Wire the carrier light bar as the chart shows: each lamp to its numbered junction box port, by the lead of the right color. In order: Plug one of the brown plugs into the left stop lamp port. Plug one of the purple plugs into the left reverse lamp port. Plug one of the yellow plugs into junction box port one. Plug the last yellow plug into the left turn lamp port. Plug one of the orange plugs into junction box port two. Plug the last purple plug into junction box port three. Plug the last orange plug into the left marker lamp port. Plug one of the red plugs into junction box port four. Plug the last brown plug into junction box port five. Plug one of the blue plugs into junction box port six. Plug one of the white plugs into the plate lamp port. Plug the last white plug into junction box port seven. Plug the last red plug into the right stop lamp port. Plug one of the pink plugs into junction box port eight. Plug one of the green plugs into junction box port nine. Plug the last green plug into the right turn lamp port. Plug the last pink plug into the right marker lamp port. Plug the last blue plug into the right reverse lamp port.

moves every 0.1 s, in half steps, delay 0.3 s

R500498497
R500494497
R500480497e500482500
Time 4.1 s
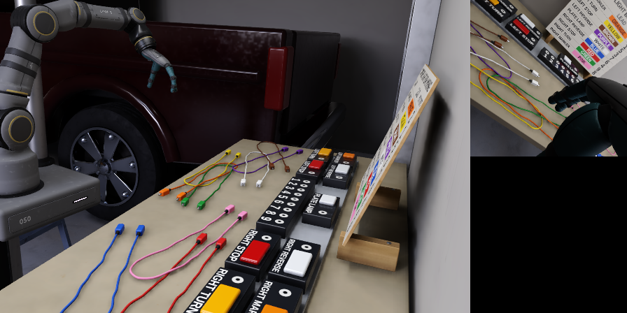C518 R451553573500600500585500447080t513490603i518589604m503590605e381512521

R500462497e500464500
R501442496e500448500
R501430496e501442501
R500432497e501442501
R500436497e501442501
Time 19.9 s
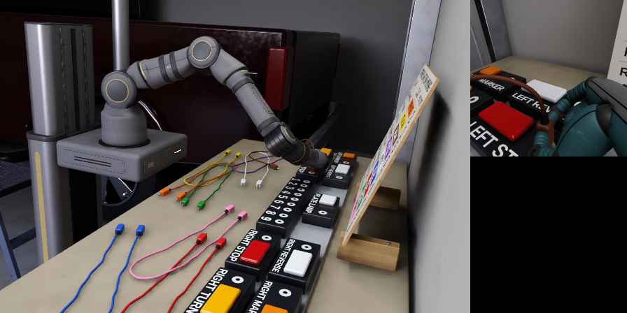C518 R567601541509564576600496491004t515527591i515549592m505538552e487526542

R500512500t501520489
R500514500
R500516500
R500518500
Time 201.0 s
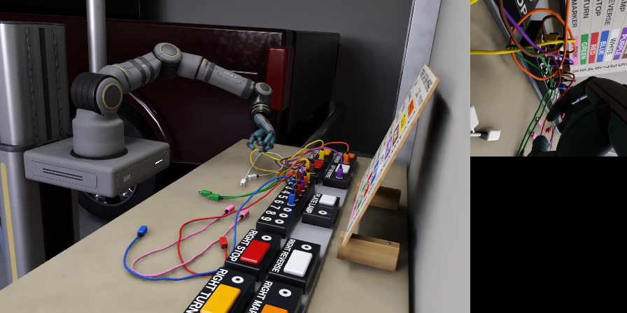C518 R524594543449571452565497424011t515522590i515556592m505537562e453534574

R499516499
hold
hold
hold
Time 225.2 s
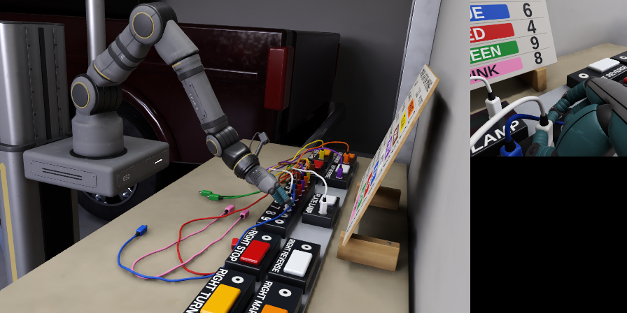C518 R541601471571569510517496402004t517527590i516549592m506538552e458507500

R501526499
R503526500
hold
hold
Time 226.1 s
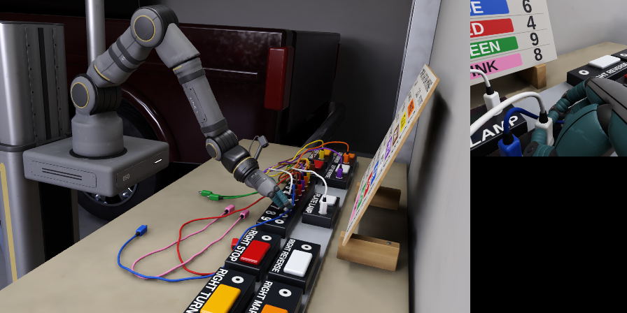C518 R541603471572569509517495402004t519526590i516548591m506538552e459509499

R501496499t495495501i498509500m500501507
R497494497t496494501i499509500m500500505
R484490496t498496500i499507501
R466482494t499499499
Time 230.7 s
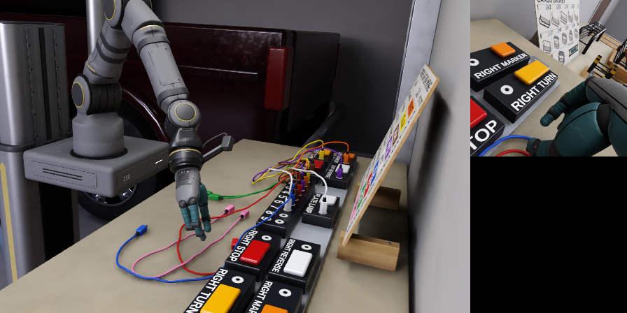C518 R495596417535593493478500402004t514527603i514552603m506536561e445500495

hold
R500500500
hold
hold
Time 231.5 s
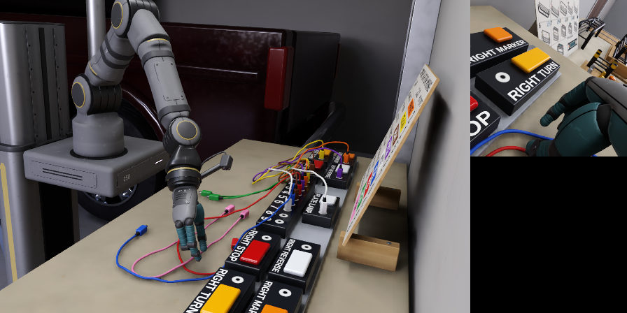C518 R494602415533594492477500403011t513523605i513556605m505536562e449505492

R504546501
R503538503
R501526501
hold
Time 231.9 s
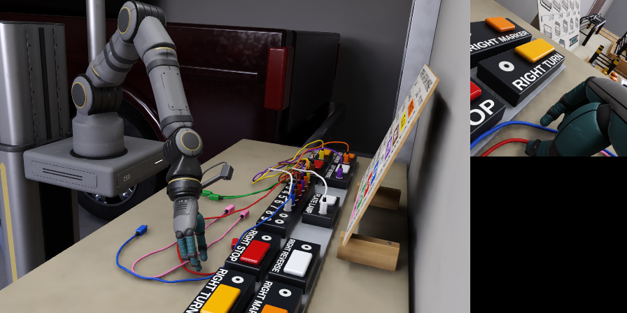C518 R494608415533594492476500403011t513522605i513556605m505536562e453508492

hold
hold
hold
Rt500504500i500498500
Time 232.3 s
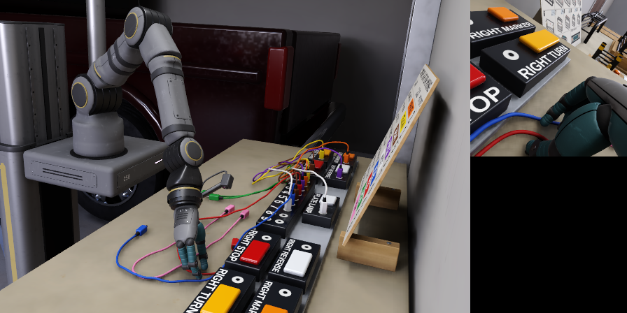C518 R495611415533594492476500403011t513522605i513556605m505536562e456511492

Rt500506500i500495500
hold
Rt500506500i500495500
Rt499507499i500495500
Rt499507499i500495500
Rt499508499i500495500
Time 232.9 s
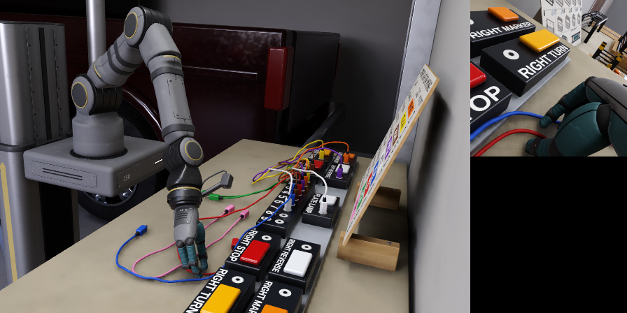C518 R495611416533594492476500403007t513524605i513552605m505536562e456511492

Ri501494500
Rt499506499i501494499
Rt499506500i501494499
Rt499506500i501495499
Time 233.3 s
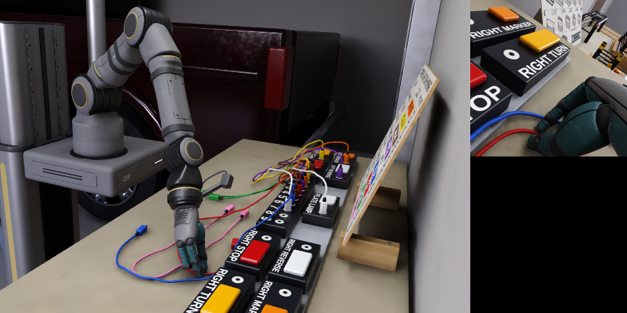C518 R495612416533594492476500403000t514529605i513547606m505536562e456511492

Rt499506500
Rt499508499
Rt499512496i501492497
Rt501521492i503483492m500500498
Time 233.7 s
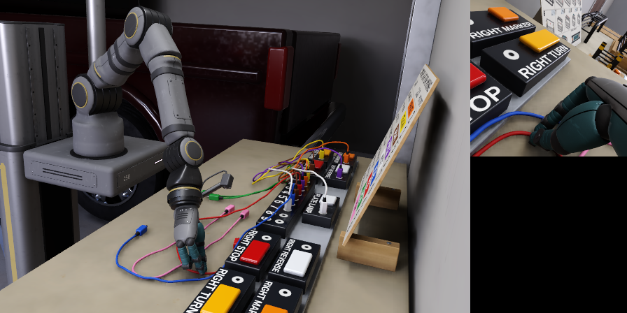C518 R495611416533594492476500403000t514533606i514542605m505536562e457511492

Rt501528488i504478488m500500497
Rt502528489
Rm500500497
Rm500500497
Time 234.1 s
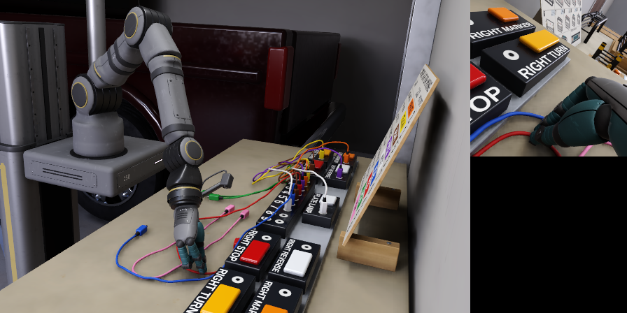C518 R495611416533594492476500403000t514534606i514541605m505536562e456511492

R499496499
R494488497i504478488m500500497
R483474497
R469462500m500500497
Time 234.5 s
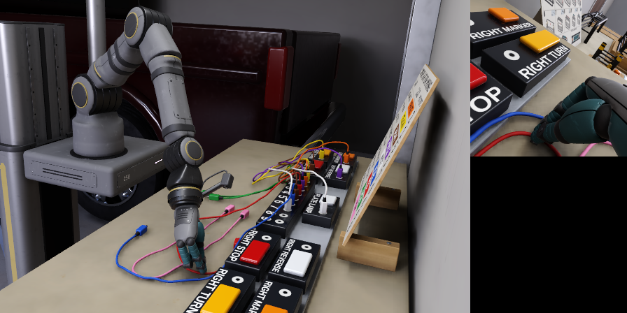C518 R495611416533594492476500403000t513535606i515541605m505537558e457511492

R453460501t504526489
R442466501
R435480500m500500498
R432492500t503500499i499501500m500500501
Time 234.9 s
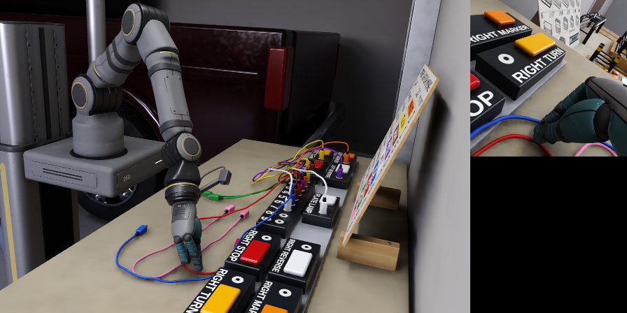C518 R493608415533594492476500403000t510536605i515541605m505537556e454509492

R432510500t503499500i500502501m500499503
R438522500t503499499m500499505
R453532501t502504498i502497499
R472534500i501496499
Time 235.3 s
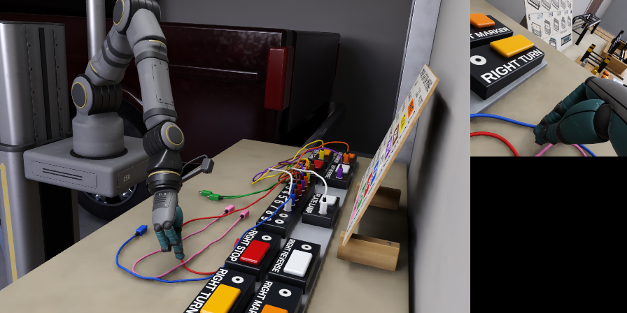C518 R483604416533594492476500403000t509537605i515541605m505537555e449504494

R487526501t501506498i501495498
Rm500500499
Rm500500498
R500502500
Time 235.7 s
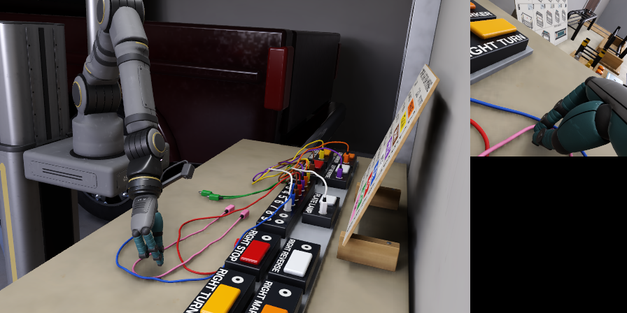C518 R475608416533594492476500403000t511535605i515543606m505536559e442503488

Rt501505498i500496499
hold
Rt501504498
Rt501500499i500500499m500500501
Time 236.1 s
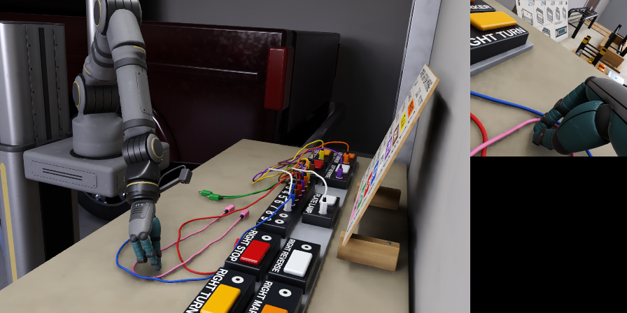C518 R475610416533594492476500403000t511535604i516543605m505536558e441504487

R500498500t501492500i499509501m500500503
Rt501487500i499515501m500500504
Ri498514500m500500504
Ri498508499
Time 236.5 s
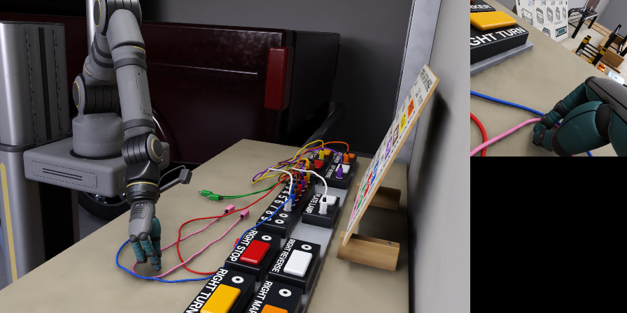C518 R475610416533594492476500403000t511534604i515543605m505536558e441504487

hold
hold
hold
R501498499
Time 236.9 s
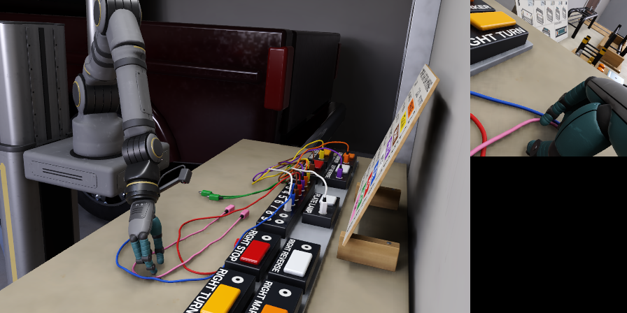C518 R474610416533594492476500403011t512522604i513557605m505536562e441504487

hold
R501496499
R500494500t500501500
R500482500
R500468500
R497440500
R493420501501500501500
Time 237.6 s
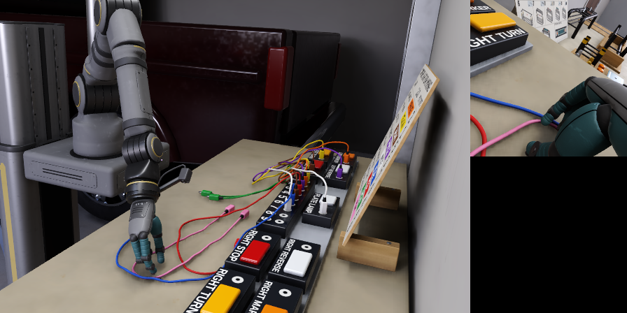C518 R475610416533594492476500403012t512522604i513557605m505536563e441504487

R490416504e548478596
R492418503500498500500e563492601
R493422501e559500591
R484420501e541500581
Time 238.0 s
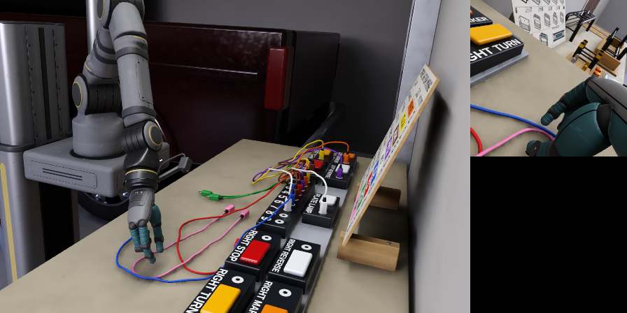C518 R474603416533594492476500403012t512522604i513557605m505536563e442500493

R472412506e517492574
R460410508e497486565
R455418508e486482554
R462438507500502500500
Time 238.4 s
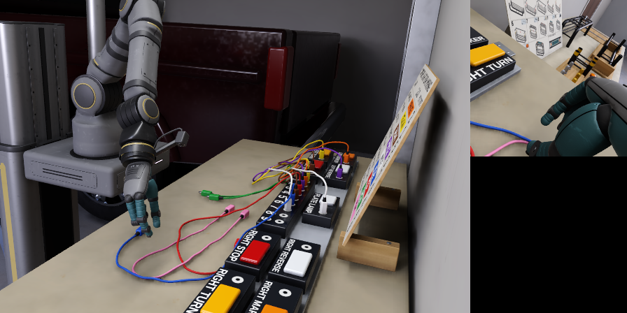C518 R472590417533594493477500403012t512523604i513557605m505536563e451499507

R475462503
R487482501
hold
hold
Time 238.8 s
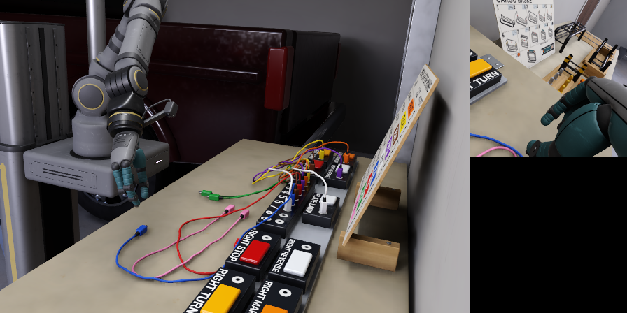C518 R466578418533594492477500403012t512523604i513557605m505536563e450497516

hold
R530512496500500506500
R561526493501500513500
R591544492504500521500
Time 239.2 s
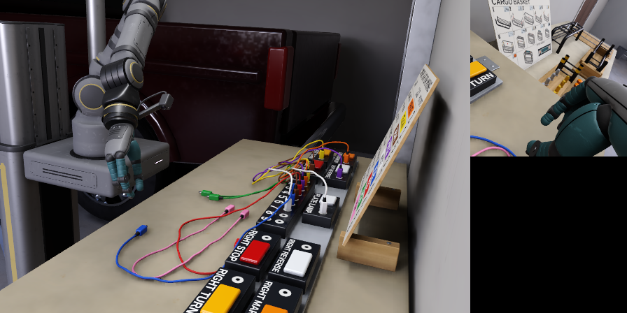C518 R465575418533594492476500403012t512523604i513557605m505536563e449496518

R606558491506500525500
R609570491507500530500
R606580491508500531500
R596590492508500534500
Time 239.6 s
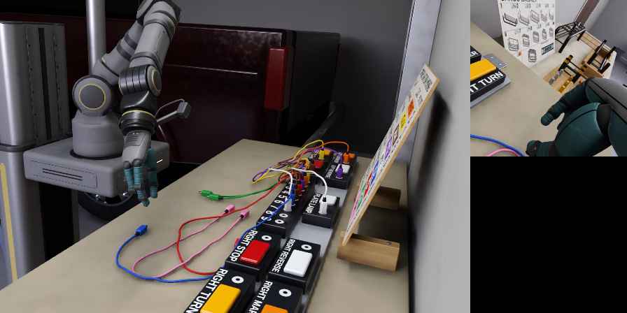C518 R473579417526596493477500403012t512523604i513557605m505536563e458502518

R582598495507500535500
R558596496506500528500
R535586499
R518560499
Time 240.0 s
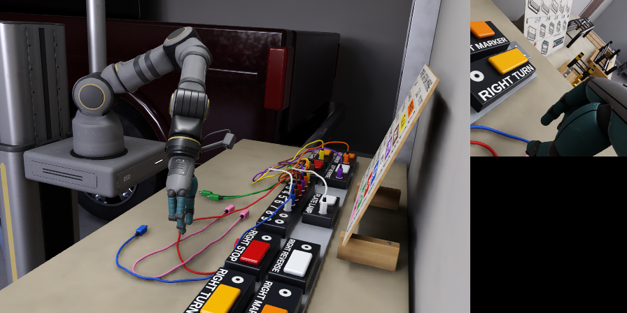C518 R489591416510600498477500403012t512523604i513557605m505536563e474521518

hold
hold
hold
hold
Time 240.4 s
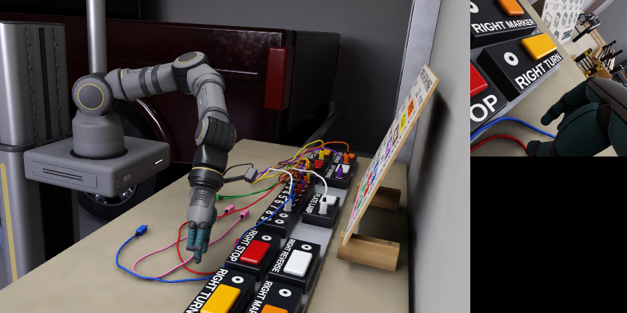C518 R495604416499600500477500403012t512523604i513557605m505536563e480535515

hold
R499508499
R499518499e503512500
R499530499e504520499
R500534500
R500534500
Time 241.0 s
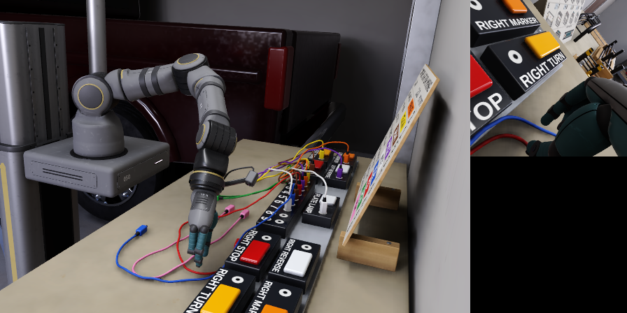C518 R495605416500600500477500403012t512523604i513557605m505536563e480536515

R500528500
R500518500
R500510500
Ri500500501
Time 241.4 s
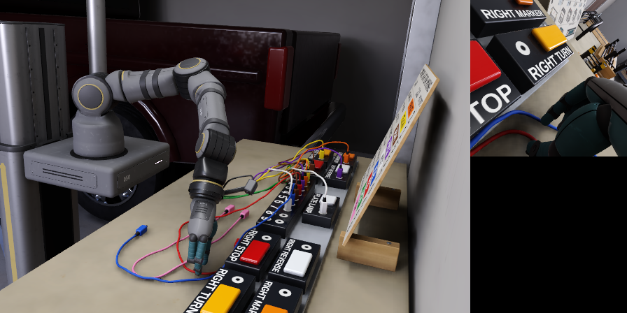C518 R495610416500600500477500403012t512523604i513557605m505536563e481539514

Ri500499500
hold
hold
Rt501504500i500496500
hold
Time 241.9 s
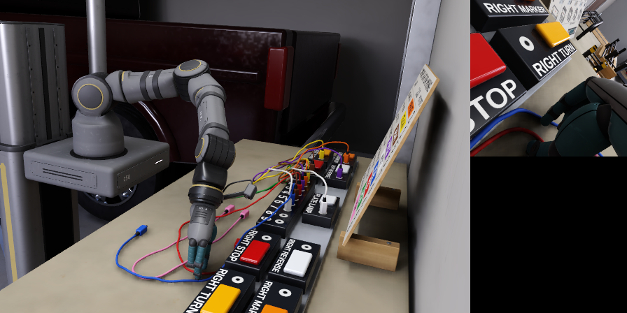C518 R495611415500600499477499403011t512523604i513557605m505536563e481540514

hold
Rt500503500i500495500
Rt500503501i501495500
Ri501494500
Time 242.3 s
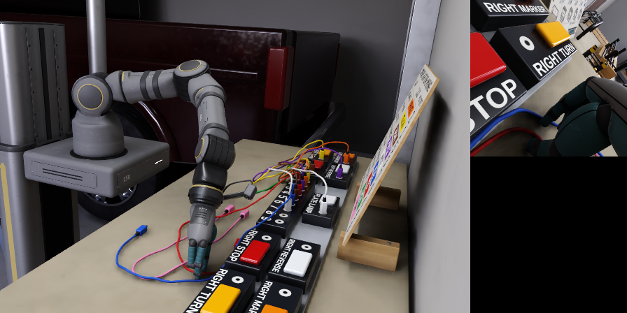C518 R495611415500600499477499403008t513525604i513555605m505536563e481540514

Rt500503500i501493499
Rt500505500i501492499
Rt500506500i501491499
hold
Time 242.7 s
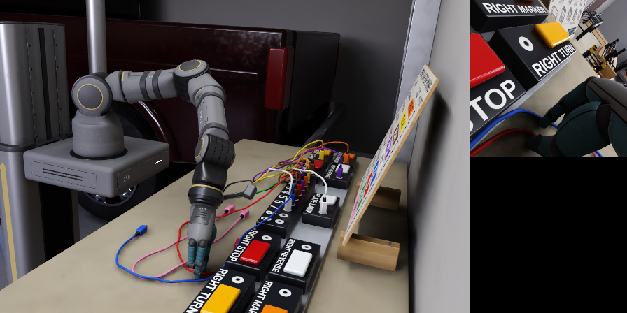C518 R495611415500600499477499403004t513528605i513554606m505536563e481540514

Rt500505500i501492499
Rt500506499i501492498
Rt500506499i501492498
Rt500506499i501493498
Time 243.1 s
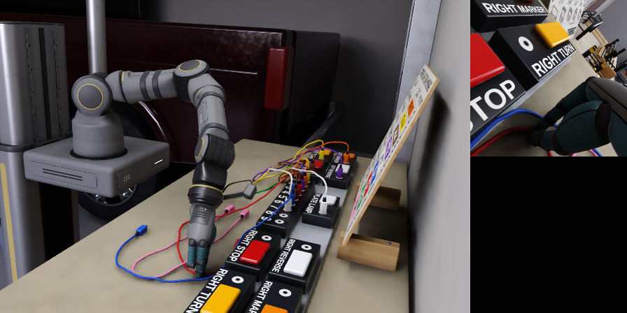C518 R495611415500600499477499403000t513533605i513548606m505536563e481540514

Ri501495499
Rt501509497i502490497m500500499
Rt501517494i503482493m500500497
Rt502523490i504477489
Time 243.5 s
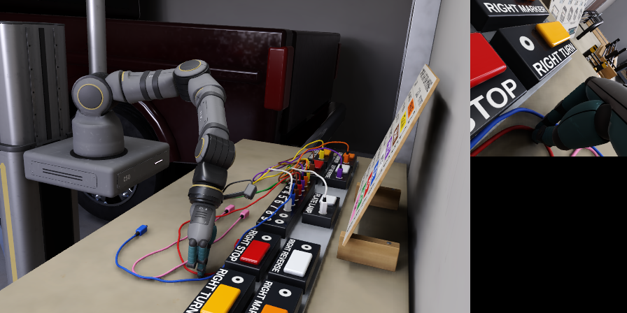C518 R495611416500600499477499403000t513536605i514545606m505536563e481540514

Rm500500497
Ri504478489m500500497
hold
Rm500500497
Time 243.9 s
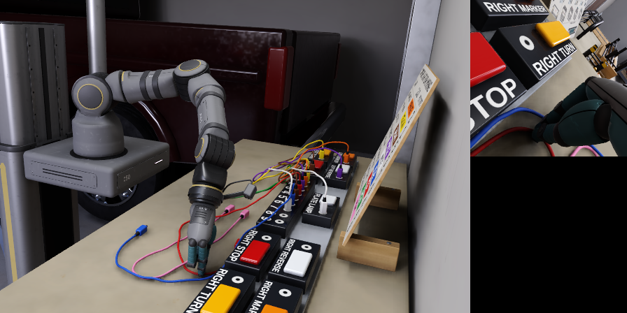C518 R495611416500600499477499403000t513537605i514544606m505536560e481540514

hold
Rm500500497
hold
R494504500m500500498
R487504499m500501498
R472502500
R453502498
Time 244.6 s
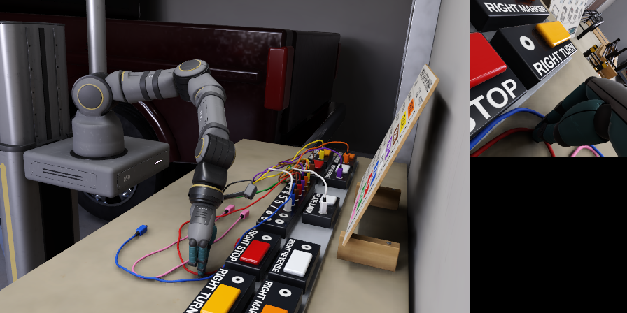C518 R495611416500600499477499403000t513537605i514544606m505537555e481540514

R439502498
R431502498
R426502497
R426502497
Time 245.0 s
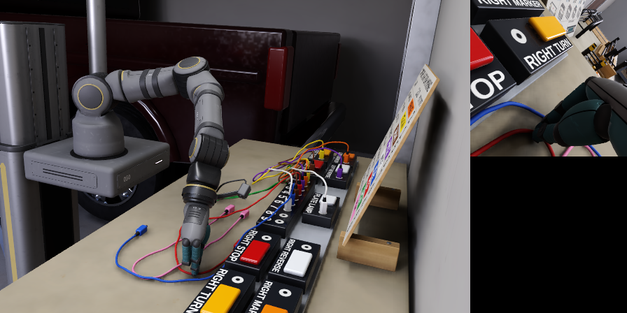C518 R491611415500600499477500403000t513537605i514544606m505538553e480538514

R429502497
R438502497
R453502498e490478487
Re494488491
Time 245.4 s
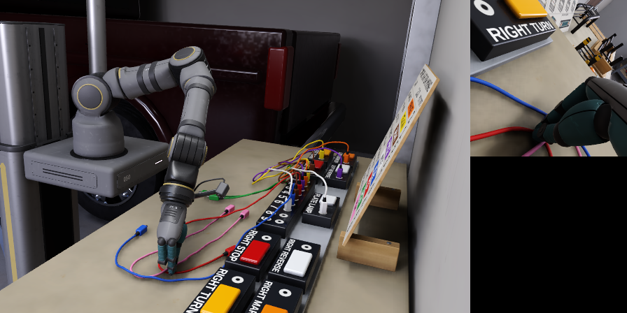C518 R480611415500600499477499403000t513537605i514544606m505538553e478532513

hold
hold
hold
hold
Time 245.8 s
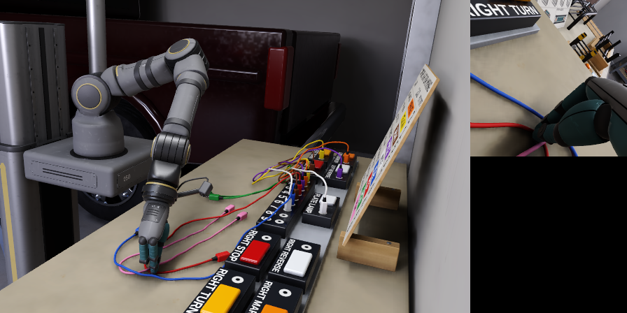C518 R473611415500600500477500403000t513537605i514544606m505538553e476528511

R490502504
R480502508
R467502515
R457502520
R456502521
R460502520
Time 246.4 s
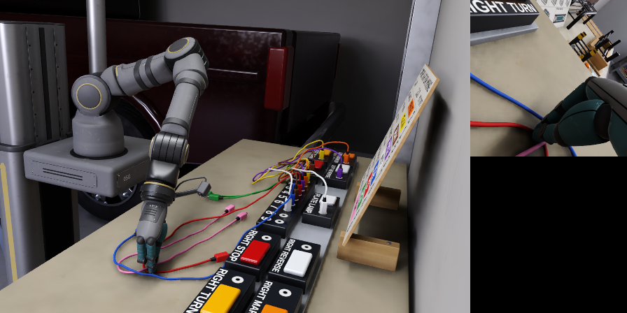C518 R472611415500600500477500403000t513537605i514544606m505538553e476527510

R474502514
hold
R493502504
hold
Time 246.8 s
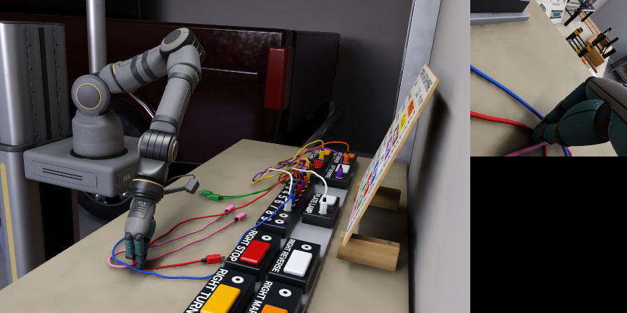C518 R466611418500600499477499403000t512537605i514544606m505538553e473521510

hold
hold
hold
R500500500
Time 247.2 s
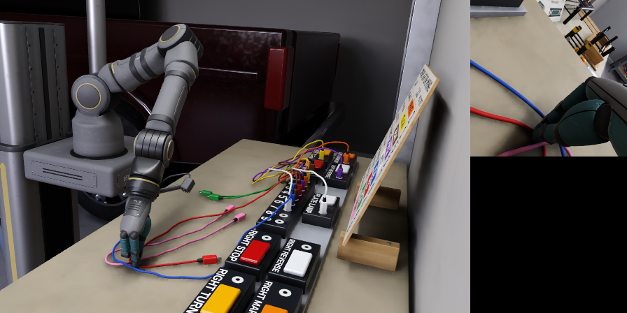C518 R465611419500600500477500403000t512537605i514544606m505538553e472520510

R500498497t502514494i503486494m500500502
Rt501498498i500501498m500499506
R500496497t501489500i499513501m500500507
Rt501485499i499515500m500500505
R500492500t500486500i499512500m500501503
R500478500t500492500i500504500m500500502
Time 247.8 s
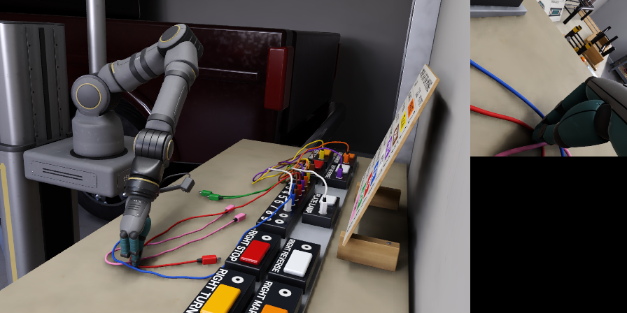C518 R465611419500600500477500403000t512536605i514544605m505537555e472520510

R500458500t500497500e498490521
R500424500e494482534
R500392500m500500501e488474545
R500370500e484470549
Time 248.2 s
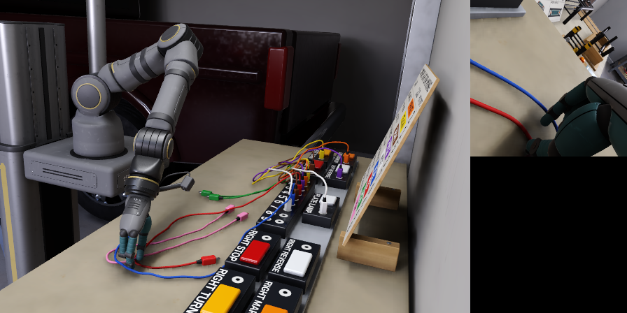C518 R464610419500600500477500403012t513523604i513557605m505537561e472520510

R500362500e483470545
R500374500e484474538
R500394500m500499501e486478528
R499430501e491486517
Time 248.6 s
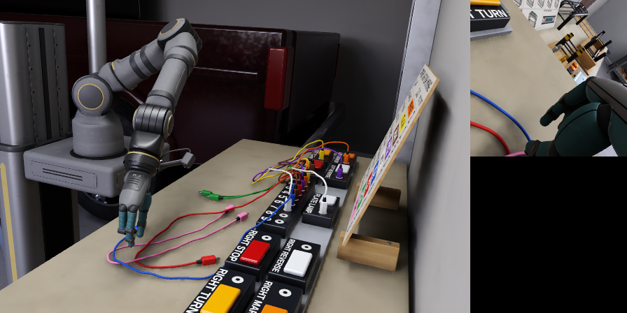C518 R465596419500600500477500403012t513522604i513556606m505537562e471516516

R499460499e494494508
Re497498503
hold
hold
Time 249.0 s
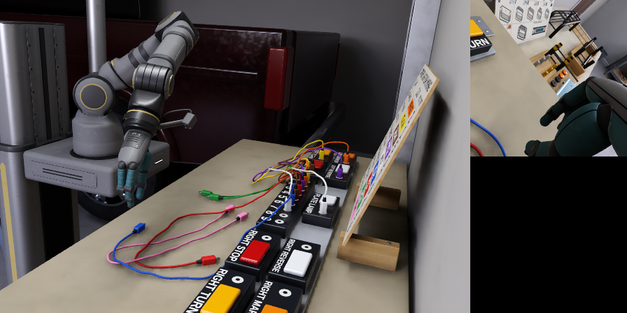C518 R465578419500600500477500403012t513522604i513556606m505536563e469512522

hold
hold
B498494500
B495482500
B492468500
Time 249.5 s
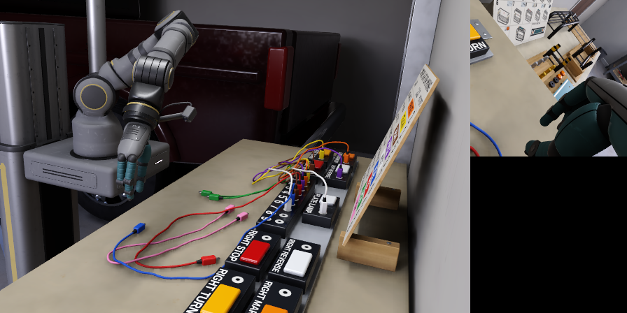C518 R464576419500600500477500403012t513522604i513556606m505536563e468512522

R496502493 B489457500
B487448501
B485441501
B484437501
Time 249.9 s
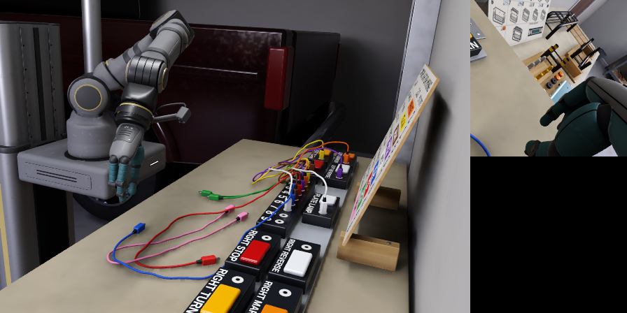C518 R461576414500600500477500403012t513522604i513556606m505536563e464512516

B484436500
B485438500
B486444500
B488453501
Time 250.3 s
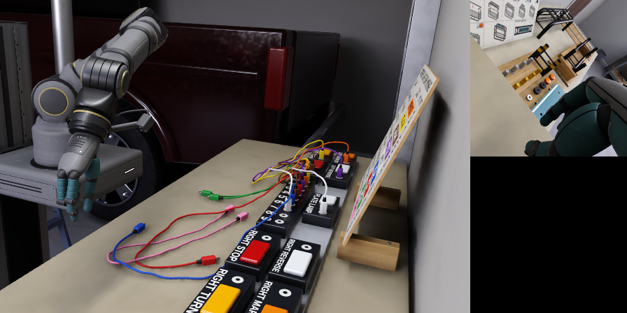C518 R447577394500600500477500403012t513522604i513556606m505536563e450512497

B490463501
B493475500
B497488500
hold
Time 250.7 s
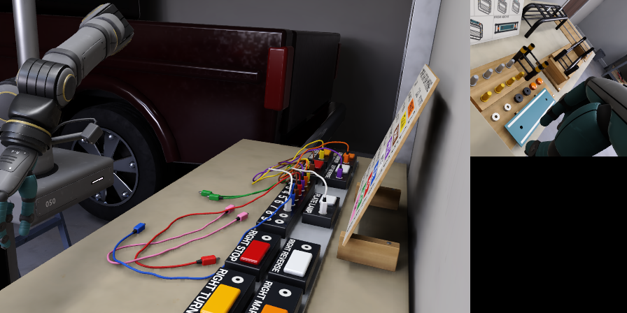C518 R433577374500600500477500403012t513522604i513556606m505536563e437512477

hold
hold
hold
hold
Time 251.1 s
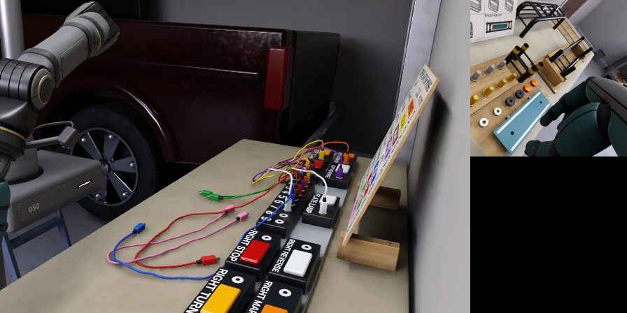C518 R429577369500600500477500403012t513522604i513556606m505536563e433512472

Rt499498501i499504501
Rt499488502i499514501
Rt499477501i499525500
Rt500472498i500528497
Rt501477497
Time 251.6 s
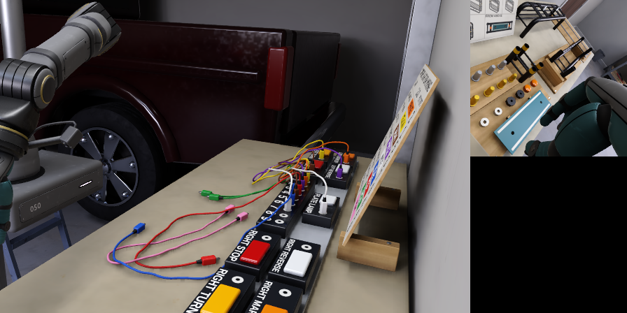C518 R429577369500600500477500403012t513522604i513557606m505536563e433512472

hold
hold
hold
hold
